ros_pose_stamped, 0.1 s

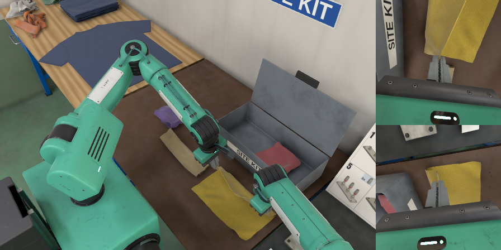R 499 -227 98, 20 3 -98, -98 3 -19, 2. L 488 11 99, 21 -4 -98, -98 1 -21, 2. Base. Camera -7 -480 1012, 43 55 -71, 78 -63 -2
right_pose: {position: {x: 0.4990, y: -0.2267, z: 0.0977}, orientation: {x: -0.694, y: 0.714, z: -0.059, w: 0.080}}
right_gripper: {position: 0.0019}
left_pose: {position: {x: 0.4877, y: 0.0108, z: 0.0991}, orientation: {x: -0.698, y: 0.708, z: -0.091, w: 0.060}}
left_gripper: {position: 0.0019}
base: {forward: 0.0000, left: 0.0000, turn_left: 0.000}

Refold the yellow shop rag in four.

right_pose: {position: {x: 0.4807, y: -0.2265, z: 0.0867}, orientation: {x: -0.693, y: 0.712, z: -0.070, w: 0.090}}
right_gripper: {position: 0.0000}
left_pose: {position: {x: 0.4702, y: 0.0115, z: 0.0883}, orientation: {x: -0.696, y: 0.707, z: -0.102, w: 0.071}}
left_gripper: {position: 0.0000}
base: {forward: -0.0001, left: 0.0000, turn_left: 0.000}
